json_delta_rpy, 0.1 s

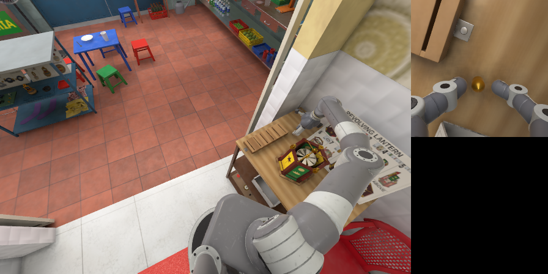R 810 -123 31, 8 12 -99, 96 -28 5, 31, tips 0 -28 176, 30 124 157, 0 26 178, -30 121 161. Base. Camera 23 184 926, 47 22 -86, 41 -91 -1

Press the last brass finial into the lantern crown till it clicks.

{"arm": {"position": {"x": 0.1, "y": -0.2, "z": -1.6}, "grip": 0.16, "thumb": {"thumb_x": 0.0, "thumb_y": 1.2, "thumb_z": 0.0}, "middle": {"middle_x": 0.0, "middle_y": -1.1, "middle_z": 0.0}}}
